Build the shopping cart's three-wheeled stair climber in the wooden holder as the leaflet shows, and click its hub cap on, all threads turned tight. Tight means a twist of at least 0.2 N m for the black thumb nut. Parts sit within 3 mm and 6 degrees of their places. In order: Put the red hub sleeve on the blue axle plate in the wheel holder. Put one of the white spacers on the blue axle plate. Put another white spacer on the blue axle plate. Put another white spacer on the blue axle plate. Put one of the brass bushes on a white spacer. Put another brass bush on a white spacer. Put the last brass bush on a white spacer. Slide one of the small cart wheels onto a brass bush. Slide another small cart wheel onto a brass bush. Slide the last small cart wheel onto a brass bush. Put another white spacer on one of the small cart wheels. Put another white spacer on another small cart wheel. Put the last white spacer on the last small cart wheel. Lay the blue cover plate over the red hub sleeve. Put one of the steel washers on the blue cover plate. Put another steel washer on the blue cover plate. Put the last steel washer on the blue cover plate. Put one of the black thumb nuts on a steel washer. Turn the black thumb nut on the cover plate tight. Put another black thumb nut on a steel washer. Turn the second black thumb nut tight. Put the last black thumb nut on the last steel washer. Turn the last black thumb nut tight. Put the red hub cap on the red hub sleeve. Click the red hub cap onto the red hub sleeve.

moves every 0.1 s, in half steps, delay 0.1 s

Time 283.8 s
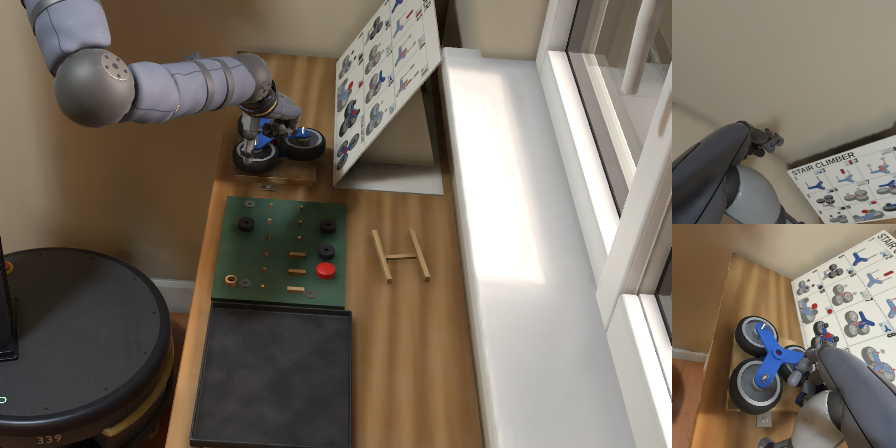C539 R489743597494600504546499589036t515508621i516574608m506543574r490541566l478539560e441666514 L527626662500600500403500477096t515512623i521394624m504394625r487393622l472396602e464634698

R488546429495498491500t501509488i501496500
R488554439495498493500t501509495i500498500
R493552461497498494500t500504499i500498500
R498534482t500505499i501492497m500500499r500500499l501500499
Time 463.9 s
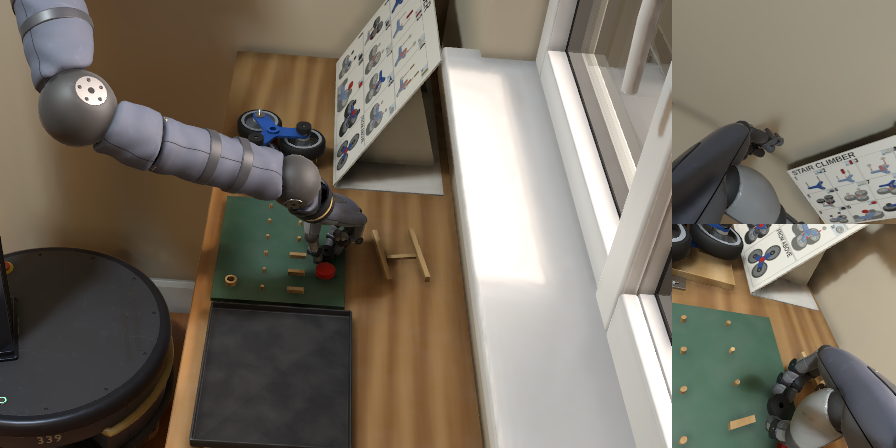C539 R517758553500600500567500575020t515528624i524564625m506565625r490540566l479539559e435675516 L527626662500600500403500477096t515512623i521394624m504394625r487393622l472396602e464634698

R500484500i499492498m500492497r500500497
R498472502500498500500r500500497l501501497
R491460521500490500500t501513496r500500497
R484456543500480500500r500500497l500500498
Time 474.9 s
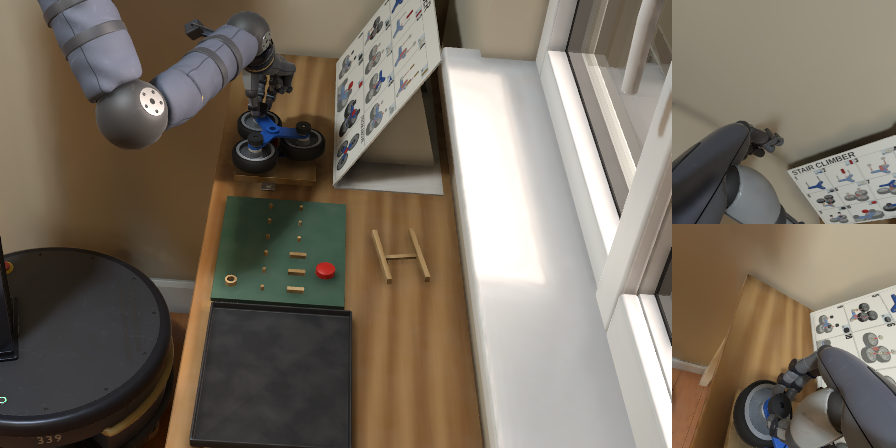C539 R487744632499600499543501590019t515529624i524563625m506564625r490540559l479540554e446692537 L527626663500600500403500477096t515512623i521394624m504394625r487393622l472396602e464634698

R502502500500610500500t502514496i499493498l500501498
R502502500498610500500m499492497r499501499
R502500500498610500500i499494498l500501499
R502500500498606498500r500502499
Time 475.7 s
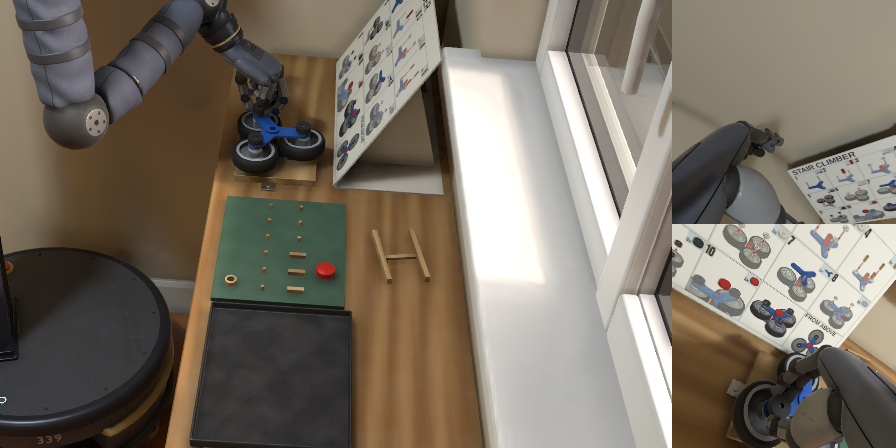C539 R487744632500600500598500482018t515529624i524562625m506563625r490542556l478542551e421714568 L527626663500600500403500477096t515512623i521394624m504394625r487393622l472396602e464634698

Rt501509498i499497499m500496498
R500500500t500504499i500499499m500498499r500500499
Rt500500499i500501500m500501500r501499500
Rt500498500i500502500m500502500
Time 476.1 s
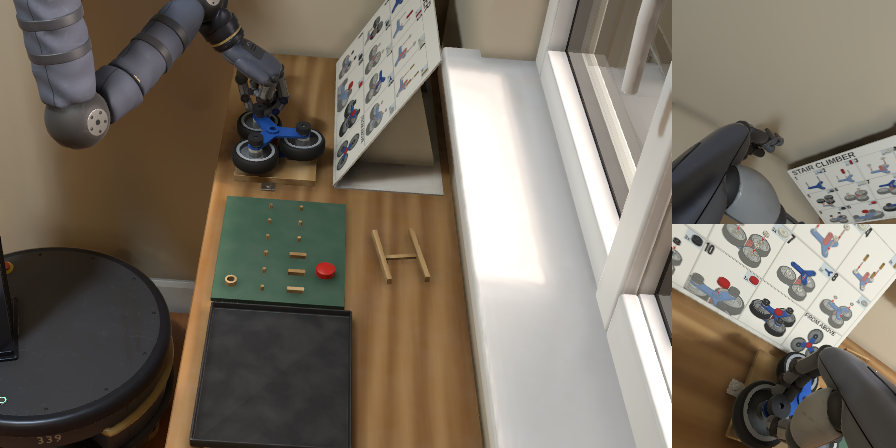C539 R487744632499600500598501482019t515528625i524563625m506564625r490543556l478542551e422714568 L527626662500600500403500477096t515512623i521394624m504394625r487393622l472396602e464634698

Rt500497500i500503500m500503500
Rt500496500i500504500m500504500
Rt500495500i500507500m500506500r500498502l500499501
Rr499499506l501498505
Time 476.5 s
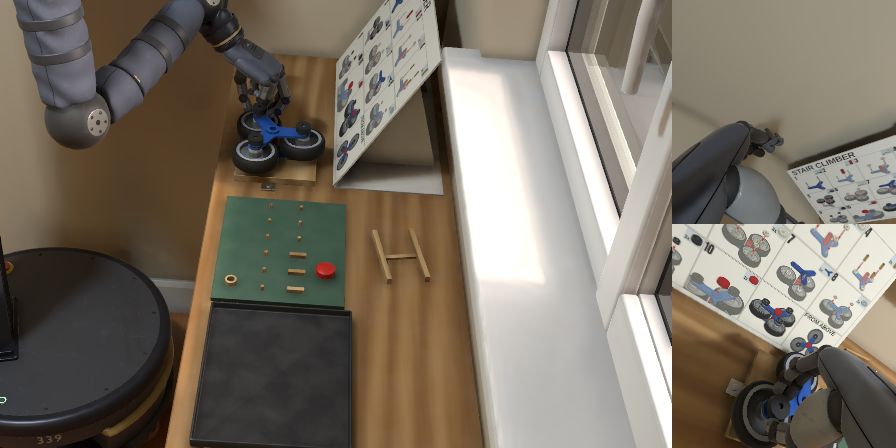C539 R487744632500600500598500482028t515524624i524567625m506568625r491542556l478542551e422714568 L527626662500600500403500477096t515512623i521394624m504394625r487393622l472396602e464634698

Rt500498500r499499505l500499504
Rl500499503
R500500500502494500500r500500502l500500502
R500500500502460500500r500500502
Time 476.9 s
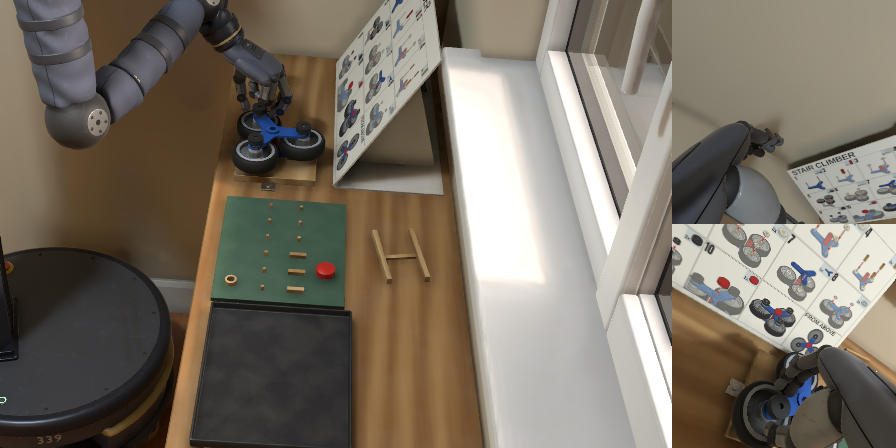C539 R487744632500600500599500483035t515522624i524571625m506572625r490540561l478540555e422714568 L527626662500600500403500477096t515512623i521394624m504394625r487393622l472396602e464634698

R500500500500418500500r500500502l501500502e537468404
R500500498500396500500r500500502
R500500498500390500500r500500502l500500502
R500498500502390500500r500500502
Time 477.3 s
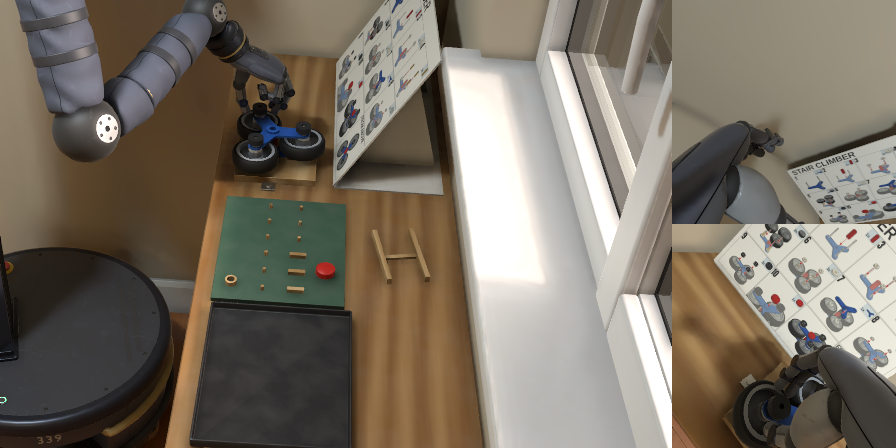C539 R487745632500600499591501541035t515521624i524571625m506572625r490540564l479540558e428708552 L527626662500600500403500477096t515512623i521394624m504394625r487393622l472396602e464634698

R500498500502392502500
R500498500502396502500
R500498500502398502500l501499501
R502498498502402502500e581436499
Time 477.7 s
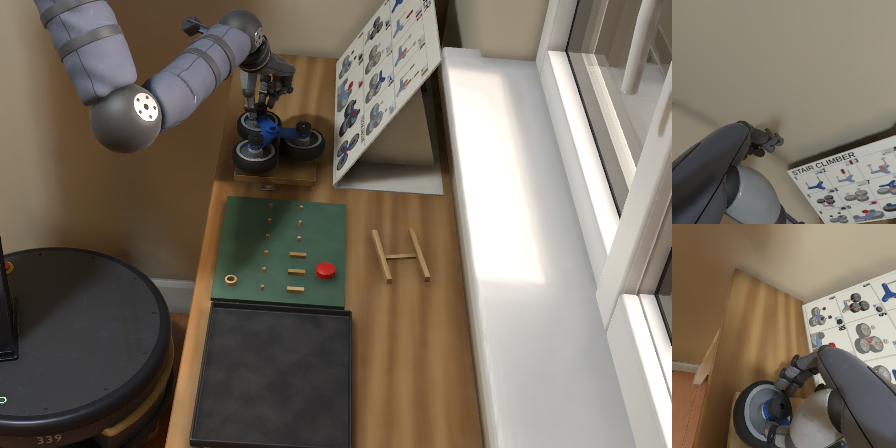C539 R487744632500600499536501593035t515521624i524571625m506572625r490540566l478540559e445693537 L527626662500600500403500477096t515512623i521394624m504394625r487393622l472396602e464634698

R502498498502404500500
R502498500500402500500
R500500502500396502500
R500498502500392502500
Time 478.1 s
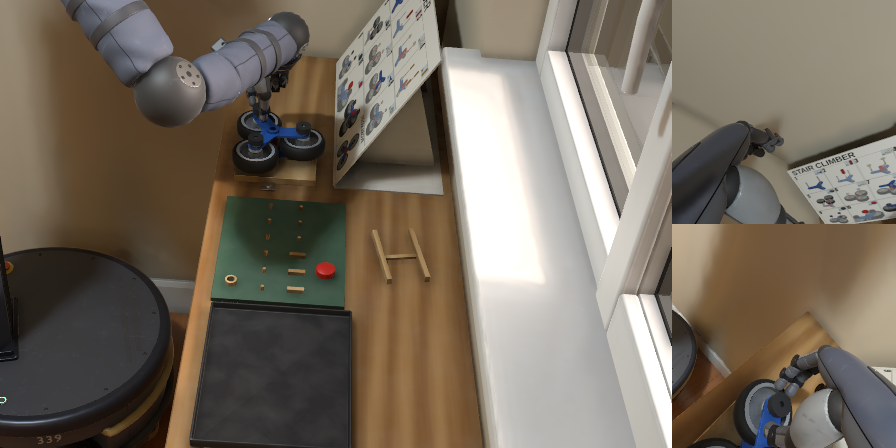C539 R487744631501600499466501594035t515521624i524571625m506572625r490540566l479539560e460683541 L527626662500600500403500477096t515512623i521394624m504394625r487393622l472396602e464634698

R500498502500390502500
R500498502500410502500
R500498500500452502500
hold
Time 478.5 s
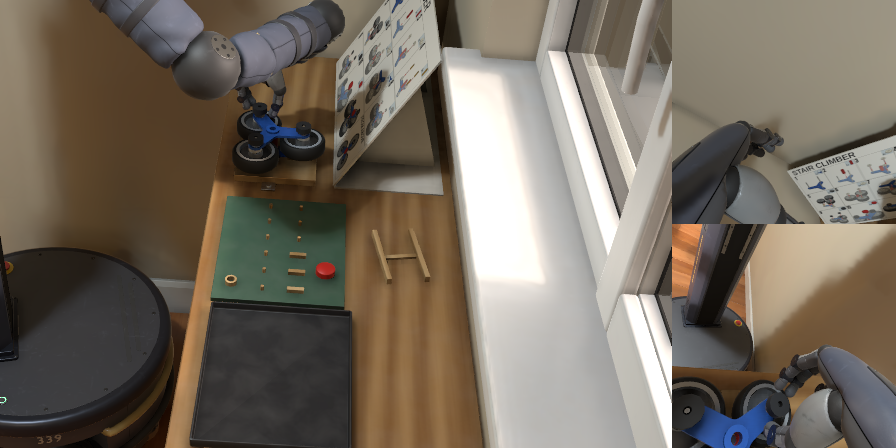C539 R488744632500600500414500550035t515521624i524571625m506572625r490540566l479539560e470681556 L528626663500600500403500477096t515512623i521394624m504394625r487393622l472396602e464634698

hold
R498500500
hold
hold
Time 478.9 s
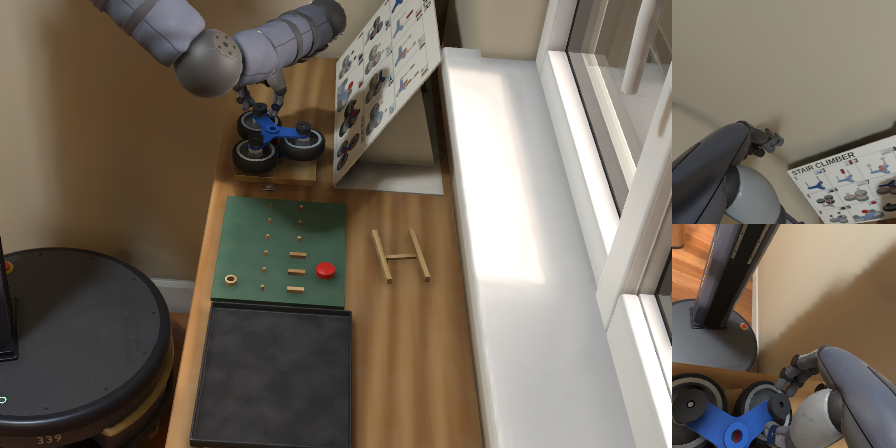C539 R487744631500600500413500549035t515521624i524571625m506572625r490540566l479539560e471681558 L527626662500600500403500477096t515512623i521394624m504394625r487393622l472396602e464634698

R501500504
hold
hold
R498500500
hold
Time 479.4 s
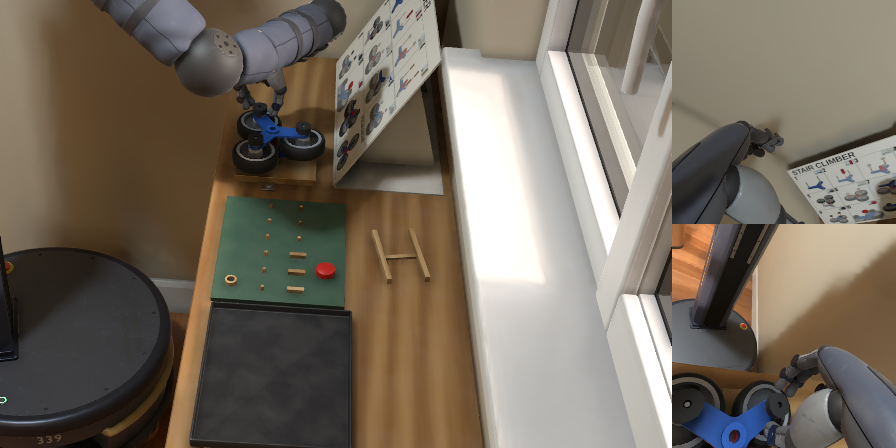C539 R487744632500600500413500549035t515521624i524571625m506572625r490540566l479539560e471681558 L527626662500600500403500477096t515512623i521394624m504394625r487393622l472396602e464634698

R500500500500496500500t500504500i500498500m500497500
R500500500500472500500t500505500i500496500m500495500
R500500498500444500500t500505500m500495500
R500500498500428500500t500505500i500496500m500495500
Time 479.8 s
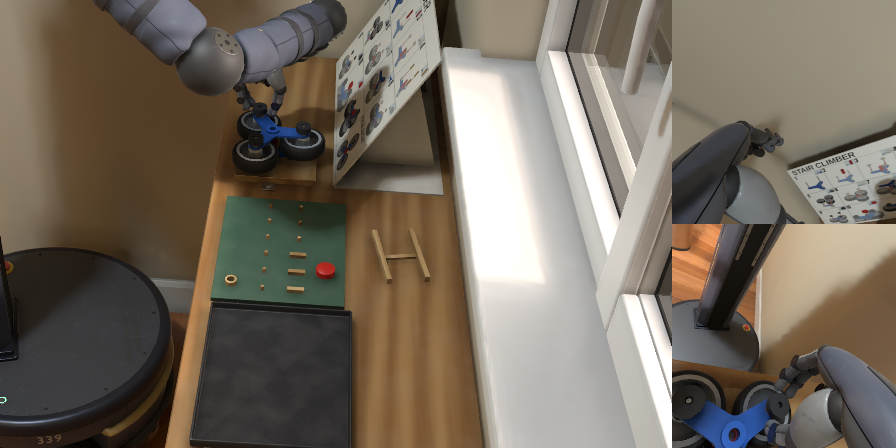C539 R487744632500600500409500541030t515524624i524570625m506569625r490540566l479539560e472681560 L527626662500600500403500477096t515512623i521394624m504394625r487393622l472396602e464634698

R500500500500424498500t500505500i500496500m500495500
R498500500500426498500t500502500m500495500
R498500500500434500500t500499500i500496501m500499500
R500500498498494500500t500503499i500501500m500499499e505494505
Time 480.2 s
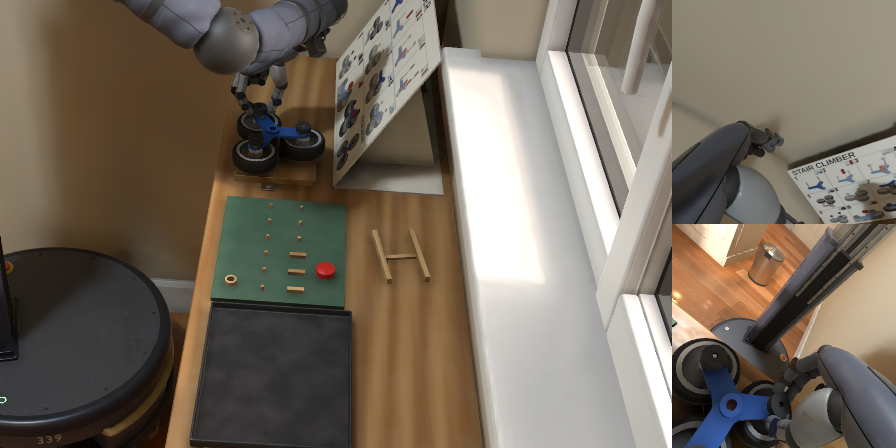C539 R487744632501600501401501489021t515528625i524565625m506563625r490540566l479539560e476679571 L528626663500600500403500477096t515512623i521394624m504394625r487393622l472396602e464634698

R500500498498564500500t500509498i500498499m500498499r500500499l500500499e490506457
R502500498500602500500t501514496i499496498m500495498r500500497l500500497
R500500498502610500500t503515496i499494498m500493497l501500497
R498500498502612500500r500500497
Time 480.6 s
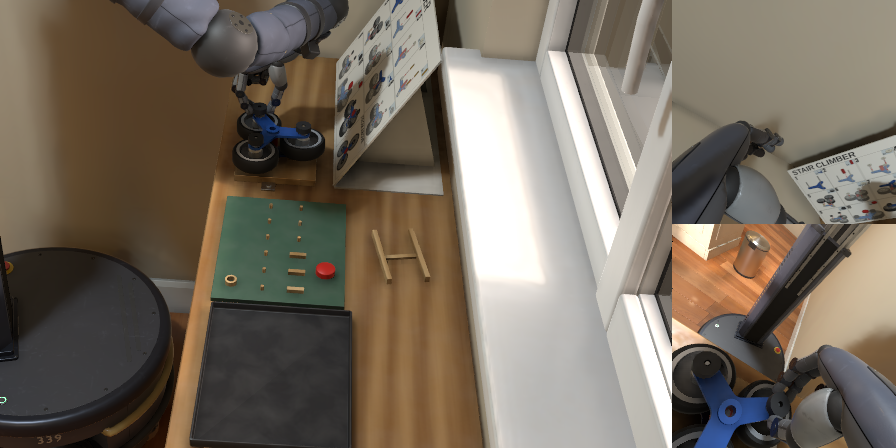C539 R487745632501600500401501516019t514530624i524565625m506563625r490540565l479539559e475680566 L528626663500600500403500477096t515512623i521394624m504394625r487393622l472396602e464634698

R498500498500612500500i499494498m500493497r500500497l501501497
R498500498500612500500e450506412
R498500498502612500500r500500497l500500498
R496500501502608500500t504514496r500501497l500500498e440510432
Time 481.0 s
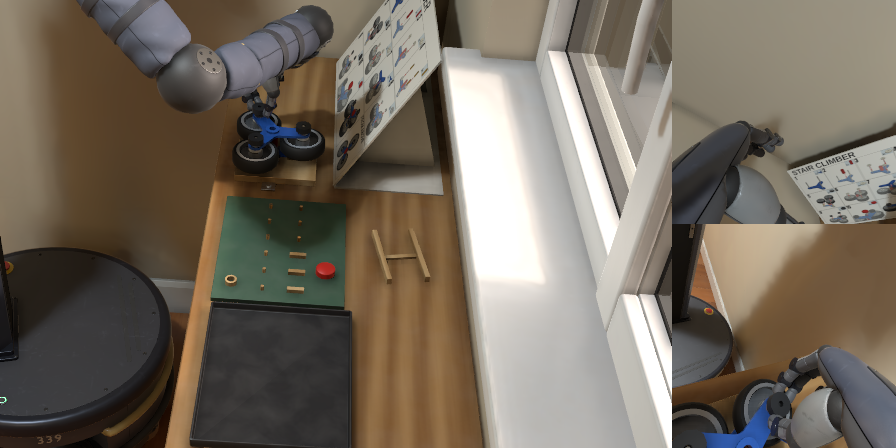C539 R488745632501600499444502583018t514530624i524564625m507562624r490540561l479540555e465683547 L527626663500600500403500477096t515512623i521394624m504394625r487393622l472396602e464634698

R496500501502604502500e425534456
R496500501502600500500e422546472
R496500503502598500500i499494499r500501498l500501498
R496500503502600500500
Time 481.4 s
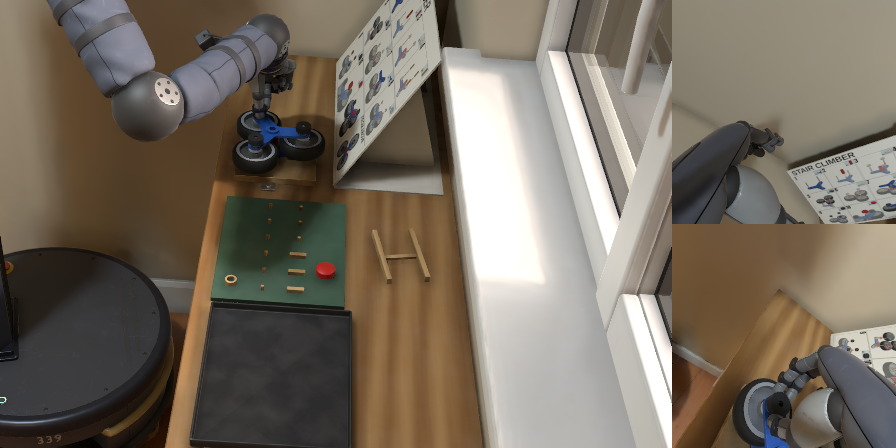C539 R488745631500600499516501599018t514530624i524564625m507562624r490541558l479540553e451688537 L528626662500600500403500477096t515512623i521394624m504394625r487393622l472396602e464634698

R496500503500606500500
R498500502500610498500r499501499l500501499e408582567
R499500504500612498500
R498500502500612498500
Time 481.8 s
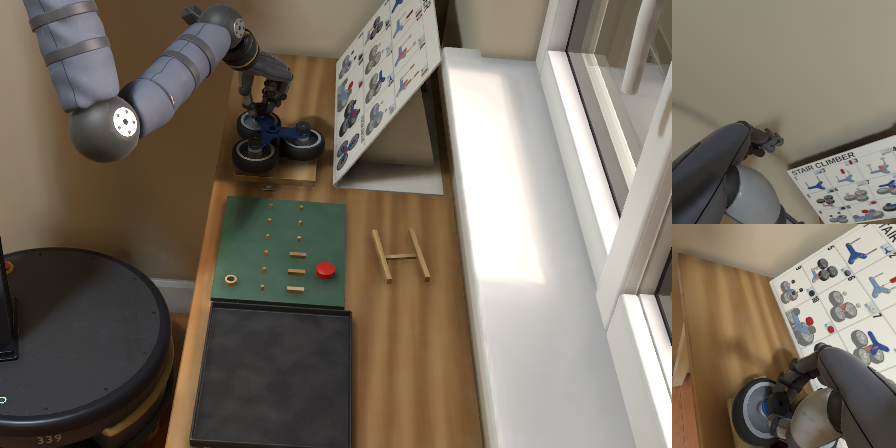C539 R487745631499600499579501561018t515530624i523564625m507562624r490542556l478541551e434702544 L527626662500600500403500477096t515512623i521394624m504394625r487393622l472396602e464634698

R500500502500612498500
R500500502500592500500e460536606
R500500502500550500500
hold
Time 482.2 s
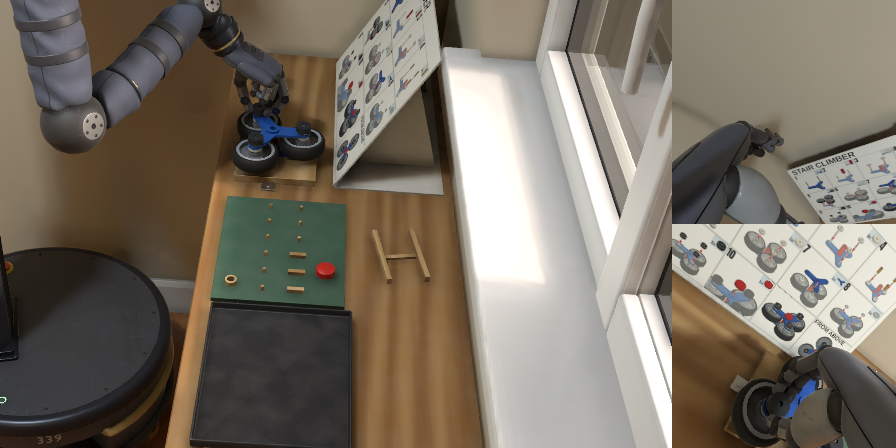C539 R487745631499600500599501490018t515530624i523564625m507562624r490542556l478541551e421714566 L527626662500600500403500477096t515512623i521394624m504394625r487393622l472396602e464634698

hold
hold
Rt502508498i500497499m500497499
Rt500501500i500499500m500499500
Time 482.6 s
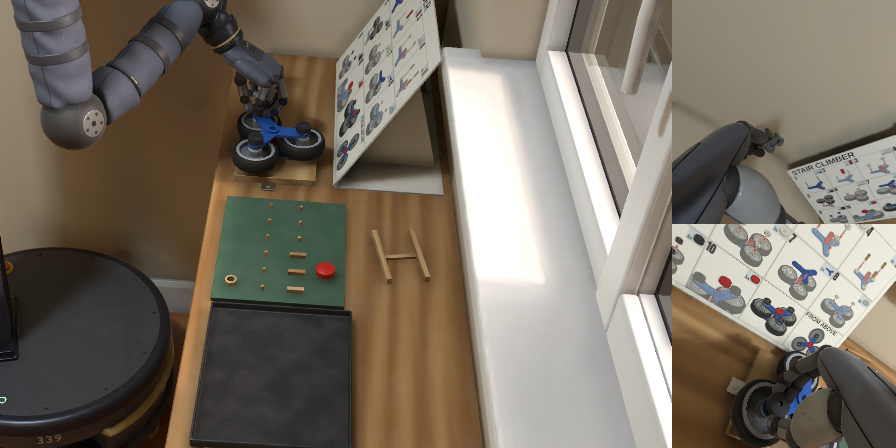C539 R487745631499600500599501483018t515530624i523564625m507562624r490542556l478541551e420714568 L527626662500600500403500477096t515512623i521394624m504394625r487393622l472396602e464634698

Rt500499500i500501500m500501500
Rt500498500i500503500m500503500
Rt500497500i500504500m500504500
Rt500494500i500506500m500507500r500499502l500499501
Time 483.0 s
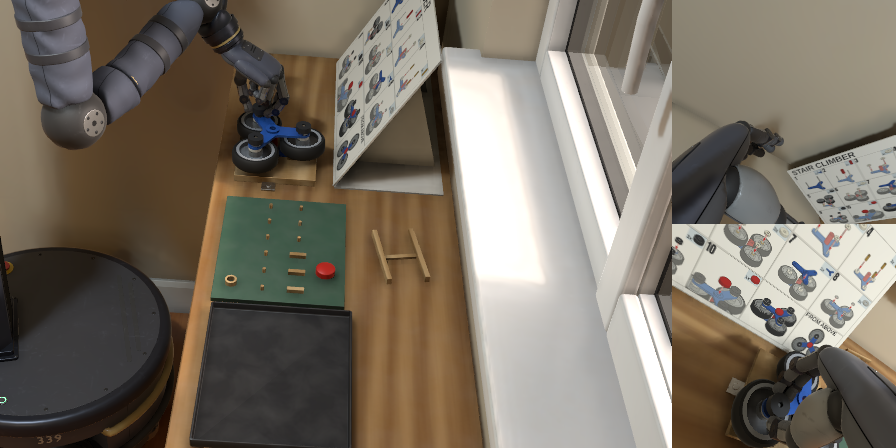C539 R487745632499600500599501483023t514527624i524566625m507564625r490542556l478541551e420714568 L527626662500600500403500477096t515512623i521394624m504394625r487393622l472396602e464634698

Rt501495500m500506500r500499504l500499503
Rl501498506
Rr500499506
Rm500501500l500500502
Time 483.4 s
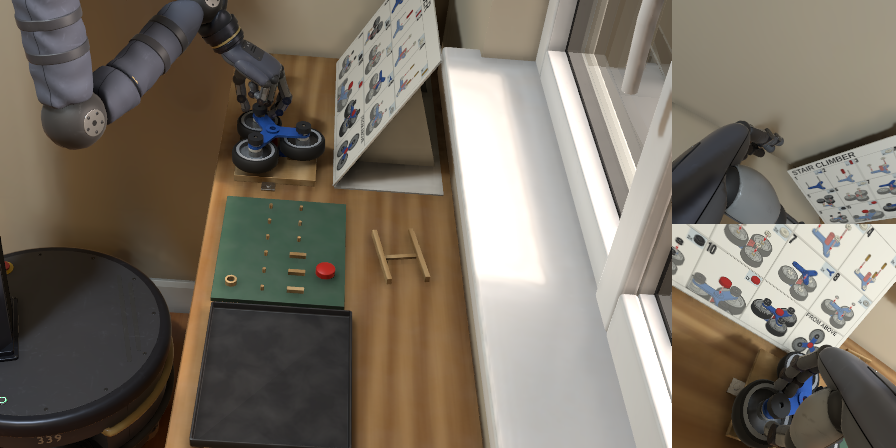C539 R487745632499600500599501483034t515522624i524571625m507571625r490541560l478539555e420714569 L527626662500600500403500477096t515512623i521394624m504394625r487393622l472396602e464634698

R500500500500482500500r500499505l500500502
R500500500500440500500r500500502
R500498500500406500500r500500502e546460393
R500498498500392500500l501500502
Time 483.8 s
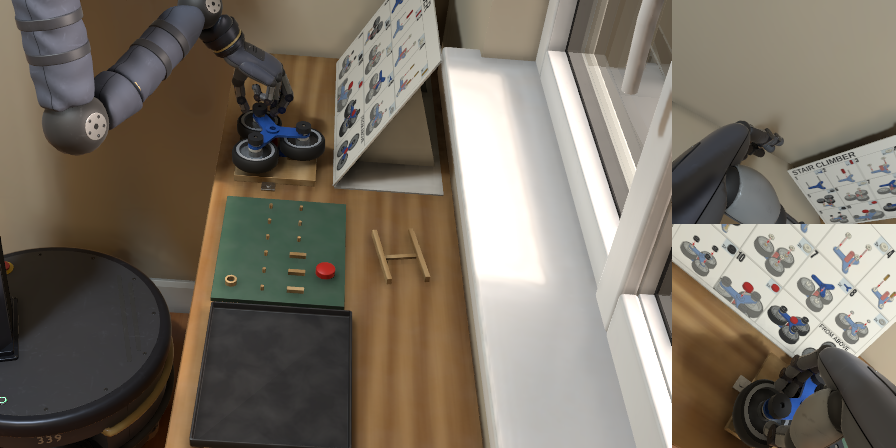C539 R487745632499600500599501512034t515522624i524571625m507572625r490540565l478539558e422713562 L527626663500600500403500477096t515512623i521394624m504394625r487393622l472396602e464634698

R500500498500390500500
R500498500502392500500
R500498502502394502500
R500498500502398502500
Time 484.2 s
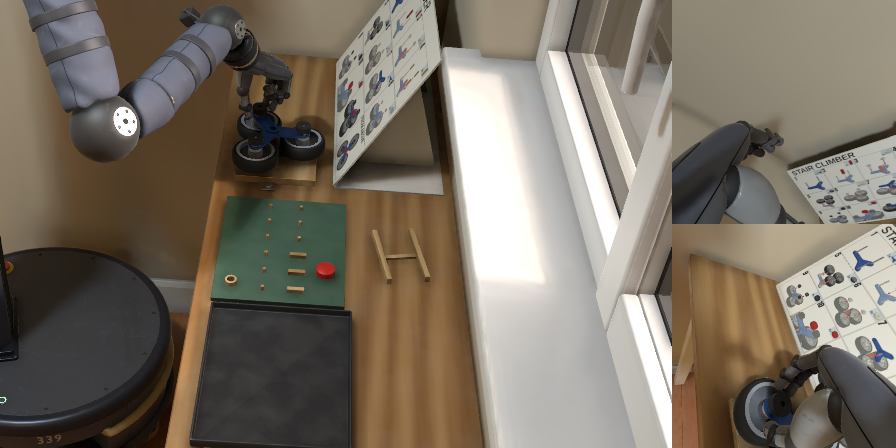C539 R487745632500600499561501579034t515522624i524571625m507572625r490540566l479539559e437699541 L527626662500600500403500477096t515512623i521394624m504394625r487393622l472396602e464634698

R502498498502400502500
R502498498502402502500
R502498500502402502500
R500498502502398502500
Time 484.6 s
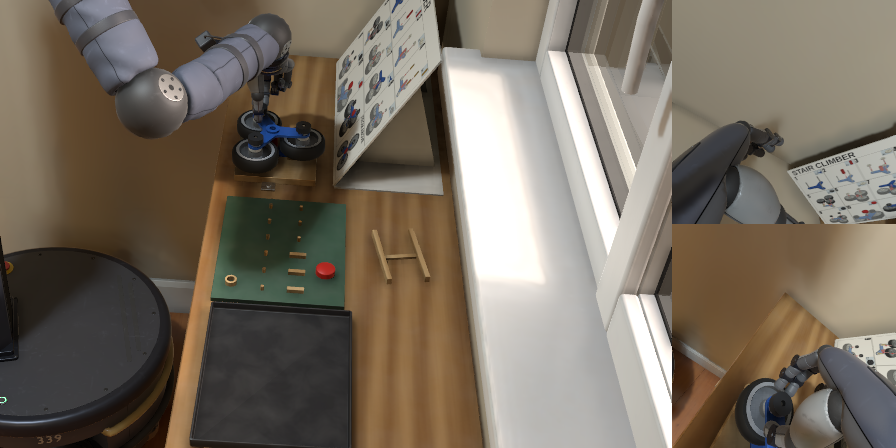C539 R487745631500600499493501600034t515522624i524571625m507572625r490540566l479539559e454686538 L527626662500600500403500477096t515512623i521394624m504394625r487393622l472396602e464634698

R501498504502394502500
R501498504500392500500
R500498502500398500500
R500498500500436500500
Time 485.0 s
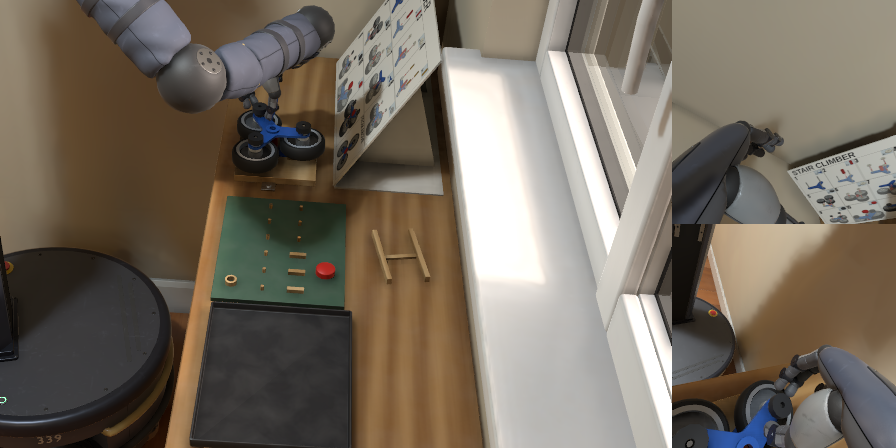C539 R487745632501600500425501567034t515522624i524571625m507572625r490540566l479539559e466683550 L527626662500600500403500477096t515512623i521394624m504394625r487393622l472396602e464634698

R500498500500476500500
hold
hold
hold
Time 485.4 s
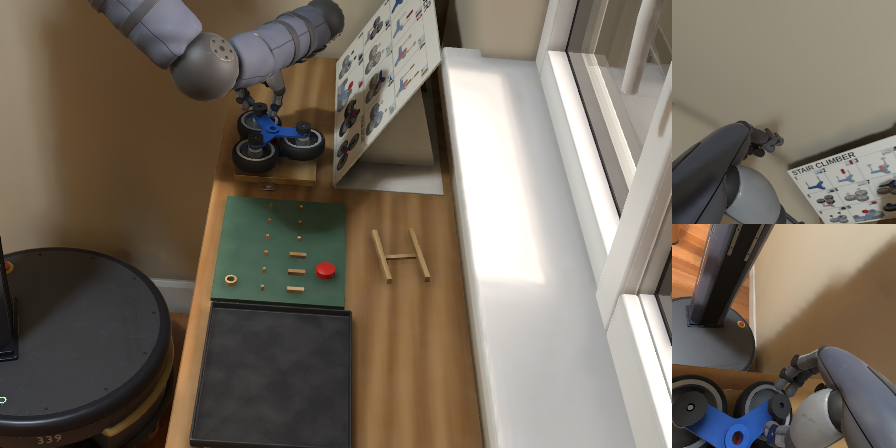C539 R487744632501600501414500551034t515522624i524571625m507572625r490540566l479539559e470682557 L527626662500600500403500477096t515512623i521394624m504394625r487393622l472396602e464634698

hold
R500502502498454500500t500505500i500496500m500496500
R500502502498408500500
R501500504498388500500t500505500i500496500m500496500e541476591
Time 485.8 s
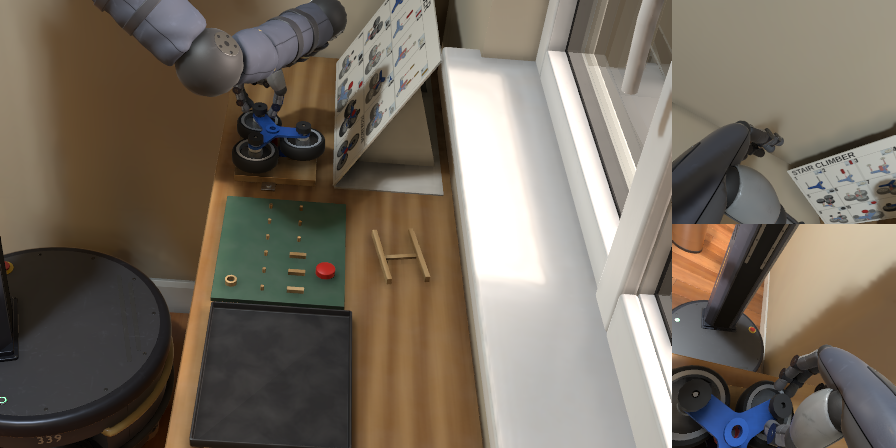C539 R487745631501600500405501531030t515524624i524569625m507570625r490540566l479539559e471682560 L527626662500600500403500477096t515512623i521394624m504394625r487393622l472396602e464634698

R501500504498402500500t500504500i500496500m500496500
R500498502498476500500t500504500i500496500m500496500
R500500498498558500500t500504500i500496500m500496500
R499500496500600500500t500499500i500501500m500496501
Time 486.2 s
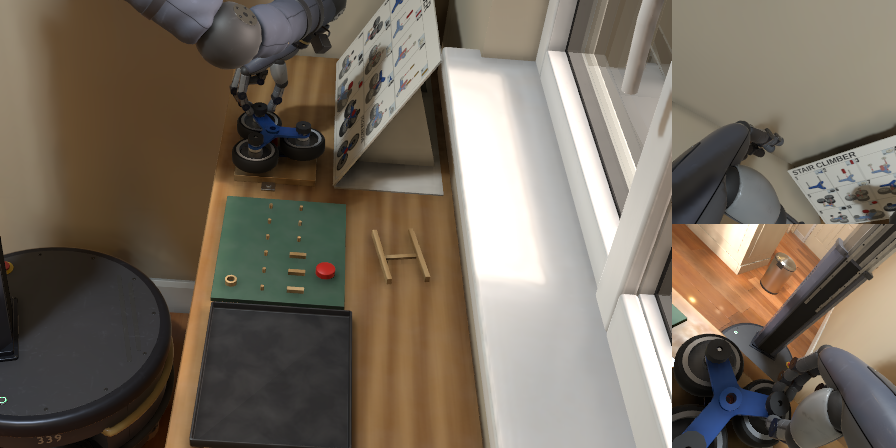C539 R487745632501600499400501493021t515529625i524566626m507565625r490540566l479539559e476679573 L527626663500600500403500477096t515512623i521394624m504394625r487393622l472396602e464634698

R500500498500608500500i500501500m500496501e466516414
R500500498500610500500t502506498i499497499m500499499
R500500500502610500500t502513497i499493499m499497498r500500497l500500498
R500500500502610500500t502517495i499492498m499494496
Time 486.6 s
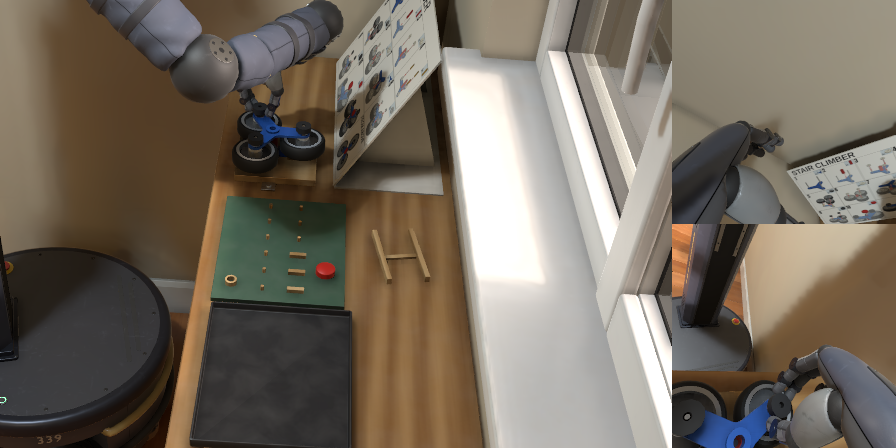C539 R487745632500600499425501566021t515528624i524564625m507564626r490540566l479539559e470682556 L527626662500600500403500477096t515512623i521394624m504394625r487393622l472396602e464634698

R500500500502610500500t502516496r500500497l501500497
R498500500502606500500t501510498i499496499m500495498r500500497
R498498502502604500500r500500497l501501498e428530457
R498500502500602500500t502511497i499495499m500494498r500500497l500500498e418550479
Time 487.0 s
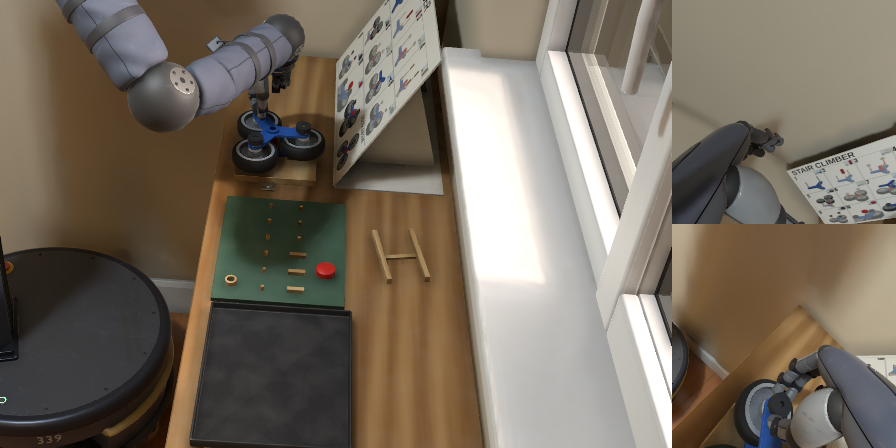C539 R487745632500600500494500600019t514530624i524564625m506564625r490540562l479539556e458685540 L527626662500600500403500477096t515512623i521394624m504394625r487393622l472396602e464634698

R498500502500602500500t502514496m500493497r500500497l500500498
R500500502500602500500t503515496i499494498l500500498
R500500502500606500500r500501497l500501498
R500500502500610498500l500501498
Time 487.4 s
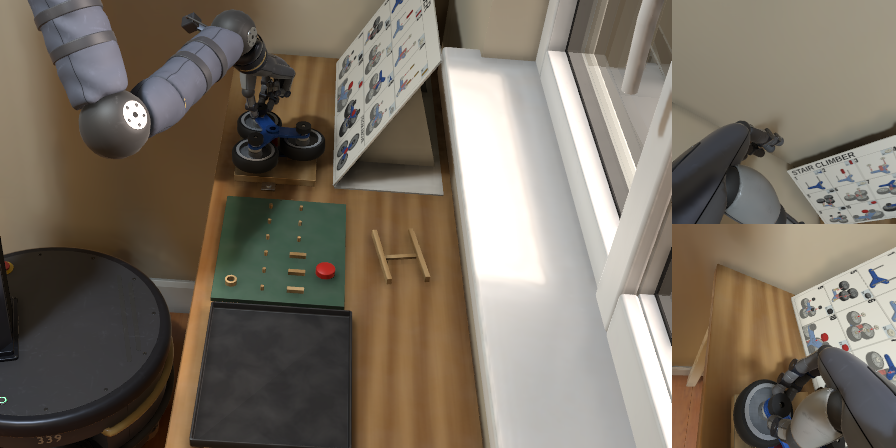C539 R487745632499600501563500578019t514529624i523563625m507564625r490540559l479540553e441696539 L527626662500600500403500477096t515512623i521394624m504394625r487393622l472396602e464634698

R500500502498610498500
R500500502498610500500
R500500502498610500500r500501499l500501499
R500500502498580500500
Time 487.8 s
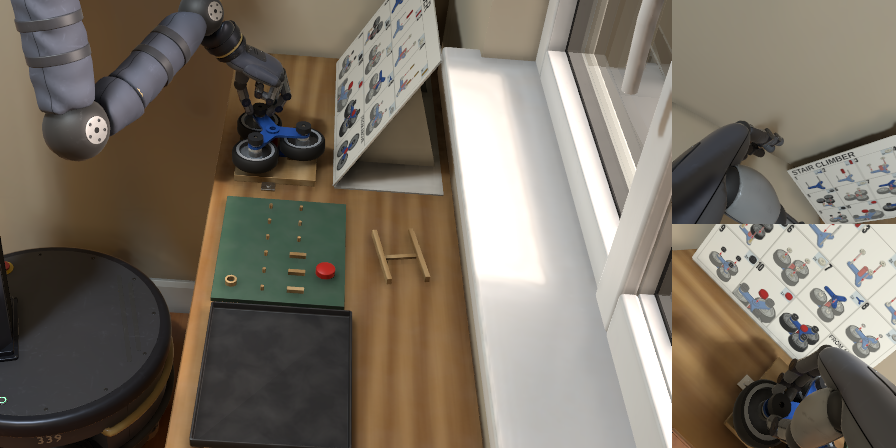C539 R487745632500600502600500509019t514529624i523563625m507564625r490541557l478541552e424711557 L527626662500600500403500477096t515512623i521394624m504394625r487393622l472396602e464634698

R500500502498536500500
Rr499502499
hold
Rt503513497i499495499
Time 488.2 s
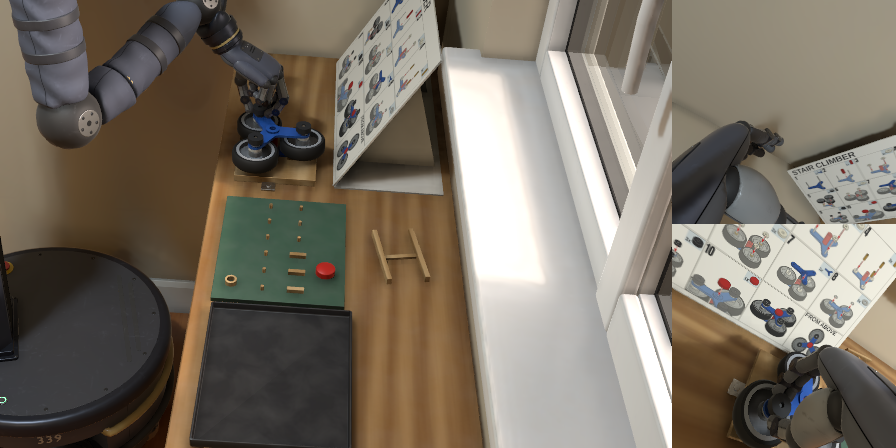C539 R487745632501600501598500483019t514529624i523563625m507564625r490543556l478542551e418715569 L527626662500600500403500477096t515512623i521394624m504394625r487393622l472396602e464634698

Rt501506499i500498500m500497499r500499500
Rt499500500i500501500m500501500
Rt500499500i500502500m500502500
Rt500498500i500503500m500503500
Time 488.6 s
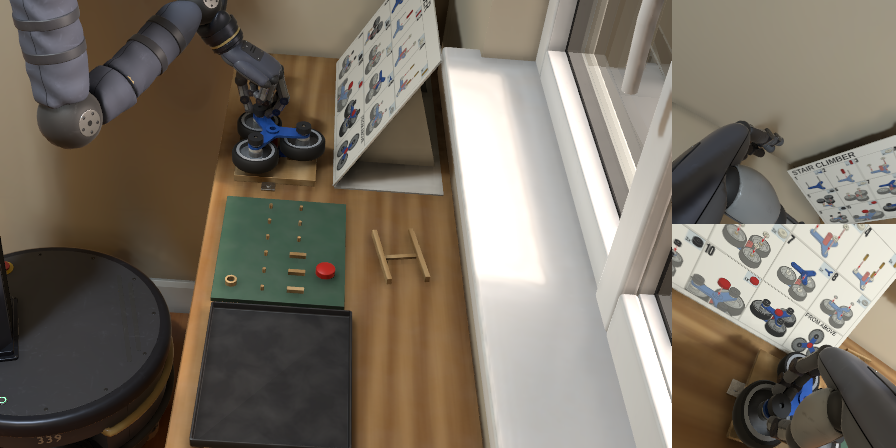C539 R487745632500600501598500483021t514528625i524564625m507565625r490542556l478542551e419715569 L527626662500600500403500477096t515512623i521394624m504394625r487393622l472396602e464634698

Rt501497500i500504500m500504500
Rt501494500i500506500m500506500r500499503l500499501
Rr500499504l501498505
Rt501497500i500503500r500499507l501499504
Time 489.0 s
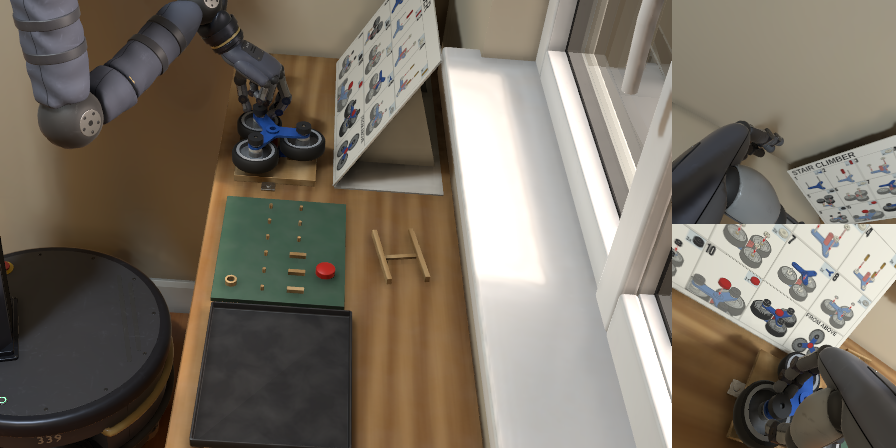C539 R487745632500600501599500483032t514523625i524569625m507570625r490541558l478541552e419715570 L527626662500600500403500477096t515512623i521394624m504394625r487393622l472396602e464634698

Rr500499506
R500500500500498500500i500501500l501498503
R500500500500468500500r500500502l501498503
R500500500500426500500r500500502
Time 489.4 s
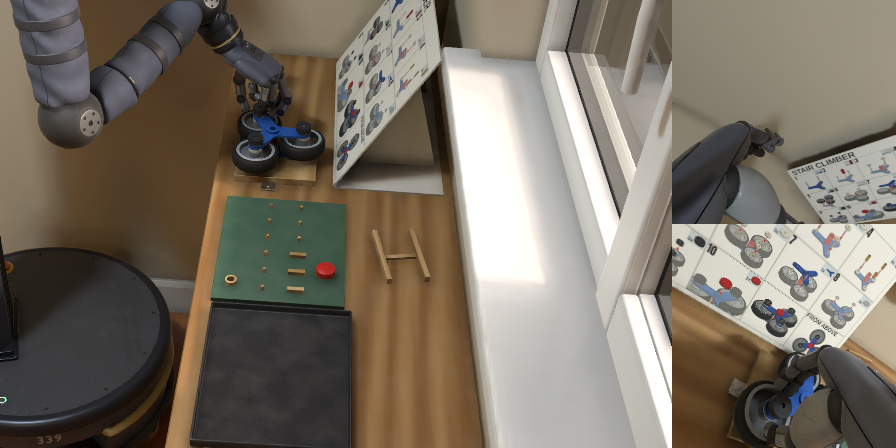C539 R487745632500600501599500486035t515521625i524572625m507572625r490540564l479539557e419715569 L527626662500600500403500477096t515512623i521394624m504394625r487393622l472396602e464634698

R500498498500400500500e555456387
R500498498500394500500l500501501
R500500498500392500500
R500500500502392502500
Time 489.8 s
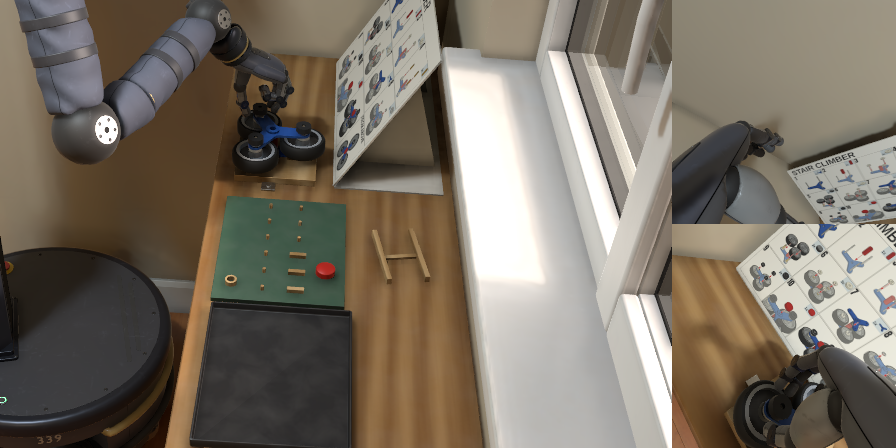C539 R487745632500600500584500554035t515521625i524572625m507572625r490540566l479539559e429707550 L527626662500600500403500477096t515512623i521394624m504394625r487393622l472396602e464634698

R500498500502396502500l500500501
R502498498502400502500
R502498498502402502500
R502498498502402502500
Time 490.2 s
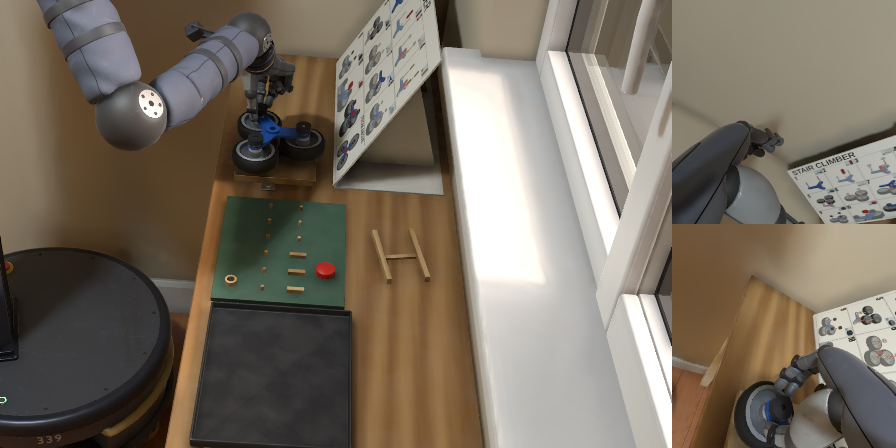C539 R487745632499600499524501597035t515521625i524572625m507572625r490540566l479539559e447691538 L527626662500600500403500477096t515512623i521394624m504394625r487393622l472396602e464634698

R502498500502400500500
R500498502500396500500
R500498502500394502500
R500498500500394502500
